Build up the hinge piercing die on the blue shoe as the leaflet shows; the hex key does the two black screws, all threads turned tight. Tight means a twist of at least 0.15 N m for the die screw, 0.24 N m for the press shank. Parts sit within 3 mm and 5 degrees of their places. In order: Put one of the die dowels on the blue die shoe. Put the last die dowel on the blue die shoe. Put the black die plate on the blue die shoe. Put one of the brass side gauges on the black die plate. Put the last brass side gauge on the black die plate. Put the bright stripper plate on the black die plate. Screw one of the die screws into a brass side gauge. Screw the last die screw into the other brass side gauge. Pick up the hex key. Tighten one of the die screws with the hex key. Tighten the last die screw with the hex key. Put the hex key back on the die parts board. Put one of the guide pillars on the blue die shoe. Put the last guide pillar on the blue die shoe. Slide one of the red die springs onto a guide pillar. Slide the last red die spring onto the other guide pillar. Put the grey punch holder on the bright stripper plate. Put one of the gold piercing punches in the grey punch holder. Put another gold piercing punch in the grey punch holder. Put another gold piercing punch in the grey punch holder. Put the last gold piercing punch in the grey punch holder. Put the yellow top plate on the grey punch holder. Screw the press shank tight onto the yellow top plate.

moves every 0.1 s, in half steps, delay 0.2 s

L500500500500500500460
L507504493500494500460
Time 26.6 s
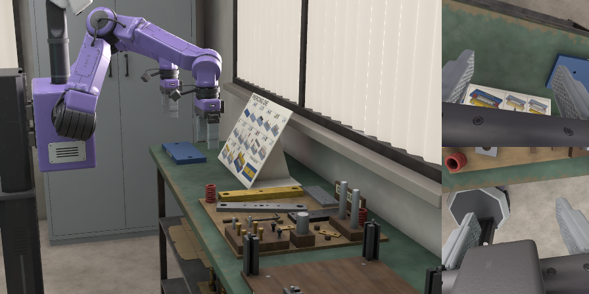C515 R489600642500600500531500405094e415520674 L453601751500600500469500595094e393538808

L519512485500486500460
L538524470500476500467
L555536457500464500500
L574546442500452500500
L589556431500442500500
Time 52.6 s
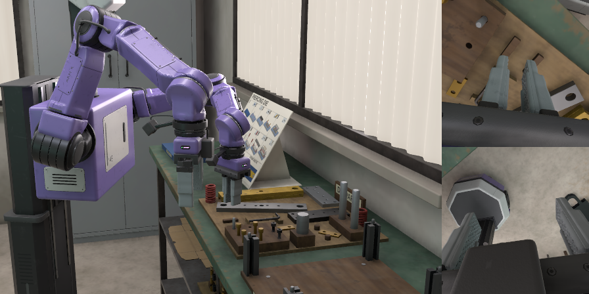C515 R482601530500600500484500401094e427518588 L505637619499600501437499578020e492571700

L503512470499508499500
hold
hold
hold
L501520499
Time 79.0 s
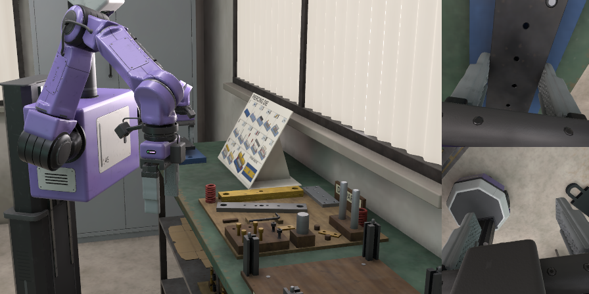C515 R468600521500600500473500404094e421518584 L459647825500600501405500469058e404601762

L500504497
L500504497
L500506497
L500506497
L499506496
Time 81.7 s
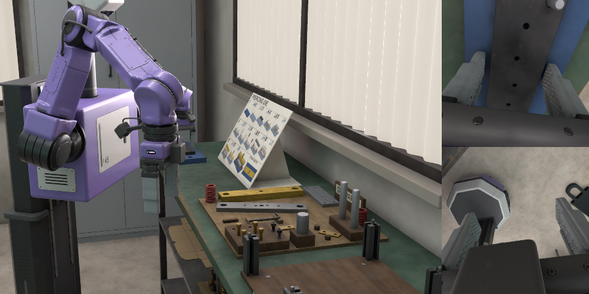C515 R468600520500600500473500404094e421518584 L460652825500600501405500470070e404603762

hold
L500504500
L500500500
L500486500
L500468497
L502444493
L508434479500502500500
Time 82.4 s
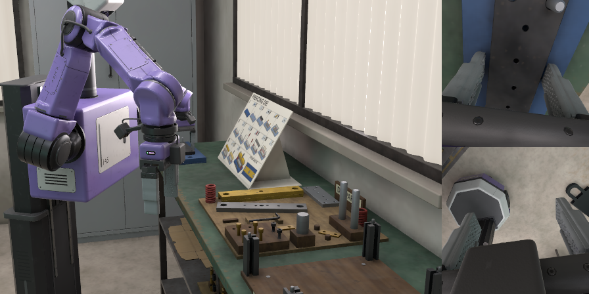C515 R468601520500600500473500404094e421518584 L460652825500600501405500469070e404604762

L516440461500508500500
L527458435500516500464
L538480405500522500500
L549494382500528500500
L556502361500532500500e479520486
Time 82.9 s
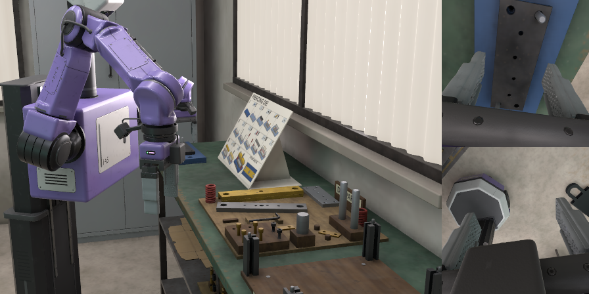C515 R468600520500600500473500404094e421518584 L462641820500600501404500473068e401599762

L561506348497534500500e486522488
L564506343497536500500e496522493
L564506343497536500500e507518499
L564506343497536500500
L564506340497536500500
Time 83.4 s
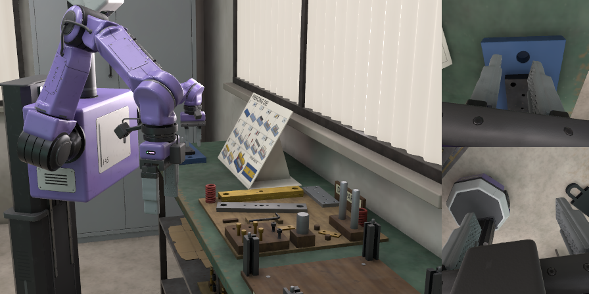C515 R468600520500600500473500404094e421518584 L473641793500600501400500494034e397602759

L564506340497536500500
L564506340499536499500
L563506341500536500500
L563506341499536499500e587508520
L561506343497536500500
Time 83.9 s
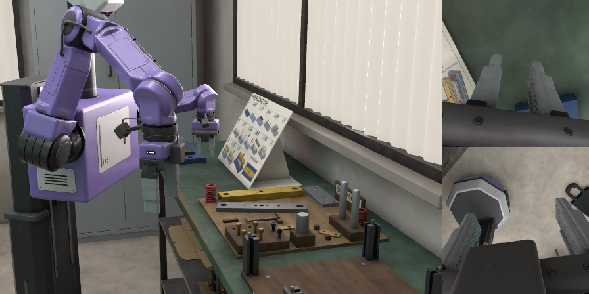C515 R468600520500600500473500404094e421518584 L486642762500600501402500519034e403604762

L560506350497534500500
L555504365497530500500
L549504379499528499500
L544502389499526499500
L544504386499526499500
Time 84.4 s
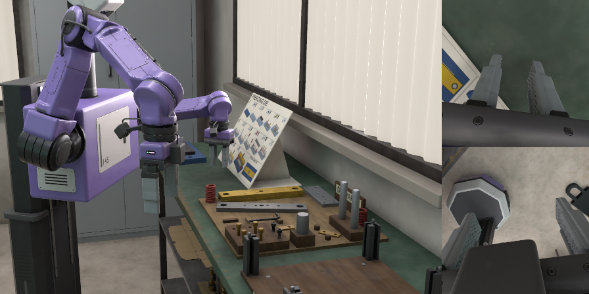C515 R468600520500600500473500404094e421518584 L498644731500600501409499542034e423603766

L550504375499528499500
L555504362499532499500
L560504352499534499500
L560504347497534500500
L561506343497534500500
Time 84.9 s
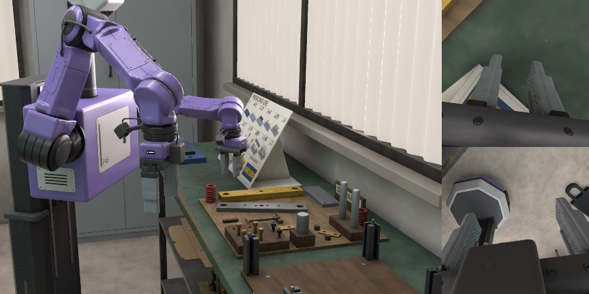C515 R468600520500600500473500404094e421518584 L507645707500600501419499559034e448591765

L562506340497534500500e639410377
L562506337496536498500
L562506334496536498500
L562506334496536498500
L560506335496536498500
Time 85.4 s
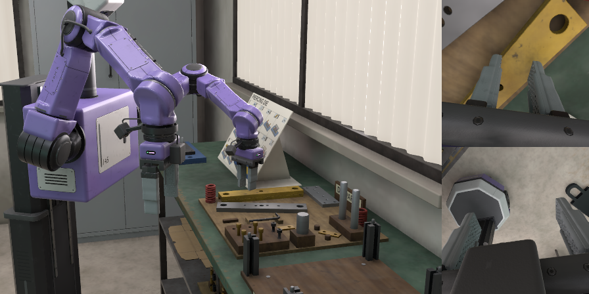C515 R468600520500600500473500404094e421518584 L520646677500600502435498576034e478567745

L560506335496536498500
L560506338496536498500
L559506345496536498500
L554506358497532497500
L544506380497528497500
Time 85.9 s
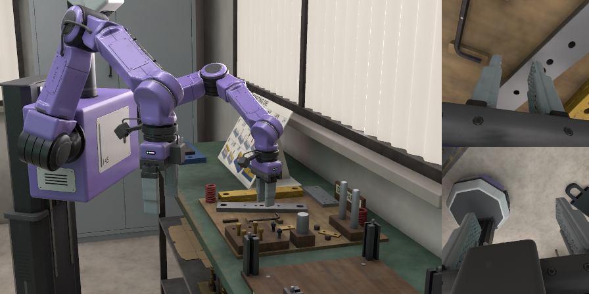C515 R468601520500600500473500404094e421518584 L532647644500600501456499590034e495565714

L533512407499522499500
L522522439
L516528464
hold
L506512495
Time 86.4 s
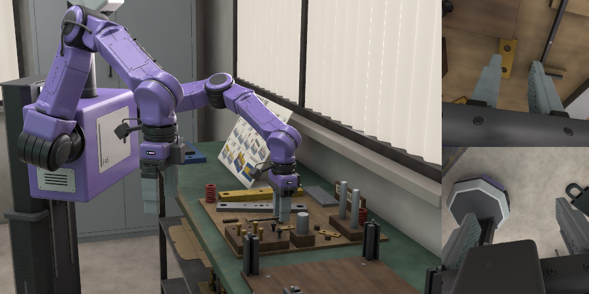C515 R468601520500600500473500404094e421518584 L540649621499600501474499596034e499571690

hold
hold
hold
hold
hold
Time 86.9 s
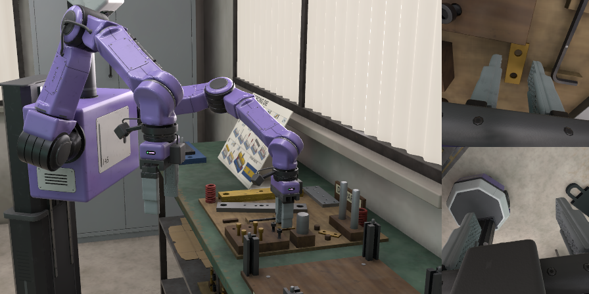C515 R468600520500600500473500404094e421518584 L541652619500600500474500597034e499573688

L501500501
L501502501
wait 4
L499504501
L499508501
L499512501
L497514500
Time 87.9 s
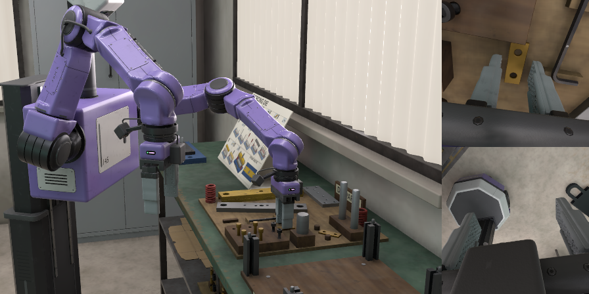C515 R468600520500600500473500404094e421518584 L541653620500600500474500597034e499573688

L499512499
hold
hold
hold
L500500500500500500466
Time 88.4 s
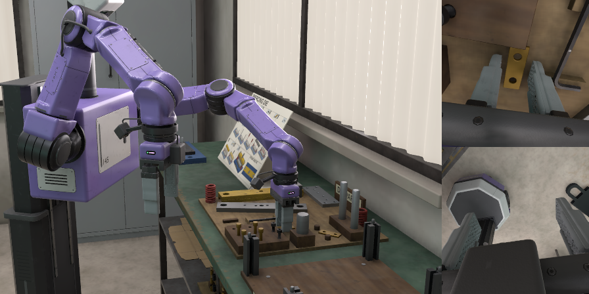C515 R468600520500600500473500404094e421518584 L541655620500600500474500597034e499574688

hold
hold
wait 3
L499476501
L498454504
L494438517
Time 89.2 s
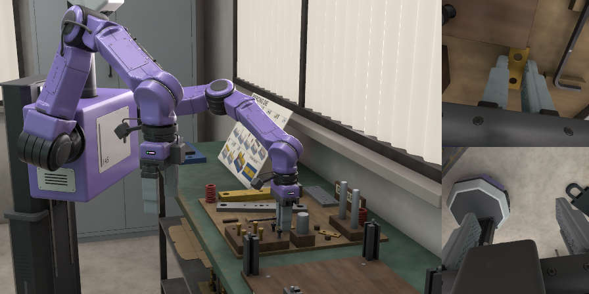C515 R468600520500600500473500404094e421518584 L541655620500600500474500597020e499574688

L487436533500496500500
L478452559500480500500
L468470584500462500500
L457484613499446501500
L448492635499440501500
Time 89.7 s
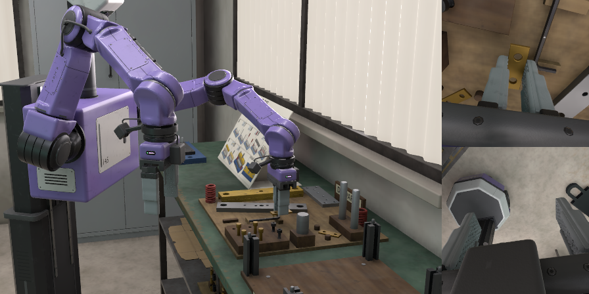C515 R468601520500600500473500404094e421518584 L539644625501600500470500595020e498568694

L442494649500436503500
L437494656501436501500
L437494656501434501500
L436496657501434501500
L436496657501434501500
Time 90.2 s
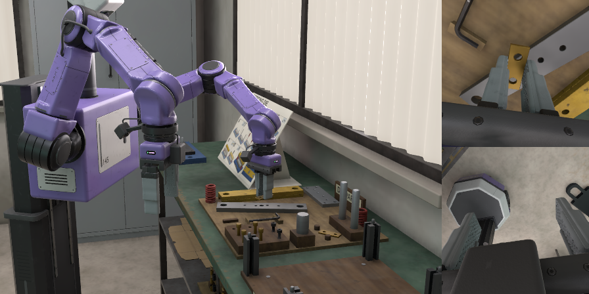C515 R468600520500600500473500404094e421518584 L528643653501600499434501575020e492563722

L437496659501434501500
L437496659501434501500
L437496656501436501500
L436496655501436501500
L437496653503436503500e346656575
